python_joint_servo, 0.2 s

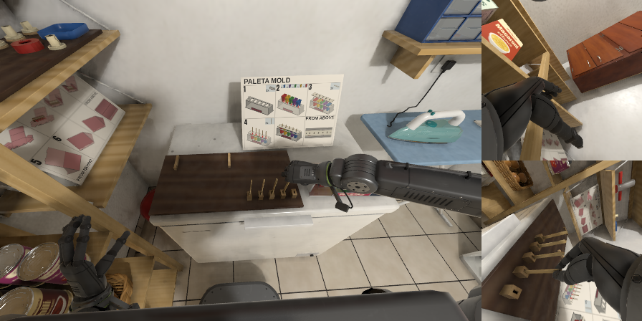R joints 81 76 -105 132 63 -23 -24, 424 -174 122, 48 5 -88, 14 98 14, 0, tips 12 32 105, 14 44 105, 5 37 62, -8 34 56, -18 33 49. L joints -61 8 12 135 16 53 21, 262 269 215, 99 -15 6, 1 -30 -95, 81, tips 13 10 103, 18 -89 104, 3 -90 105, -11 -90 102, -24 -88 86. Torso joints 771. Base. Head -3 50. Camera 127 -5 586, 64 -3 -77, -5 -100 0
right.servo_j([1.419, 1.333, -1.838, 2.301, 1.091, -0.394, -0.418])
right.gripper.move(0.000)
right.move_thumb(0.012, 0.032, 0.105)
right.move_index(0.014, 0.044, 0.105)
right.move_middle(0.005, 0.037, 0.062)
right.move_ring(-0.008, 0.034, 0.056)
right.move_little(-0.018, 0.033, 0.049)
left.servo_j([-1.070, 0.133, 0.213, 2.363, 0.280, 0.925, 0.358])
left.gripper.move(0.081)
left.move_thumb(0.013, 0.010, 0.103)
left.move_index(0.018, -0.089, 0.104)
left.move_middle(0.003, -0.090, 0.105)
left.move_ring(-0.011, -0.090, 0.102)
left.move_little(-0.024, -0.088, 0.086)
torso.move(0.771)
base.move(0.000, 0.000, 0.000)
head.move(-0.050, 0.880)

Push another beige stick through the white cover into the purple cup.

right.move_thumb(0.013, 0.039, 0.102)
right.move_index(0.015, 0.036, 0.102)
right.move_middle(0.005, 0.037, 0.059)
right.move_ring(-0.008, 0.034, 0.053)
right.move_little(-0.017, 0.033, 0.047)
head.move(-0.047, 0.880)
